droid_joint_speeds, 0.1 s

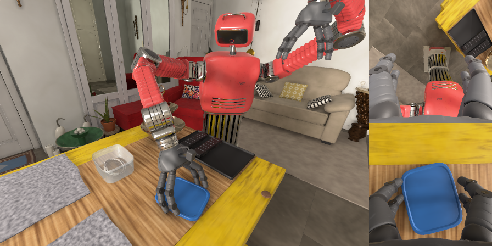R joints 119 36 -132 66 -45 44 -127, 741 -276 24, 33 34 -88, 72 -70 0, 105, tips 19 -61 147, 18 60 147, -18 66 144, -18 -65 145. L joints 138 27 -83 83 -58 115 -25, 478 125 383, 1 0 -100, 0 -100 0, 126, tips 18 74 147, 18 -74 147, -18 -74 147, -18 74 147. Torso joints 264. Camera 1082 -298 410, -90 3 -43, 3 100 1

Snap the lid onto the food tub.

[0.04, 0.29, 0.18, 0.30, -0.47, 0.25, 0.16, 0.17, 0.000, 0.000, 0.000, 0.000, 0.000, 0.000, 0.000, 0.000, 0.000, 0.000, 0.015, 0.004, 0.01, -0.01, 0.00, -0.02, 0.00, 0.01, 0.00, 0.00, 0.000, 0.000, 0.000, 0.000, 0.000, 0.000, 0.000, 0.000, 0.000, 0.000, 0.000, 0.000, -0.004]
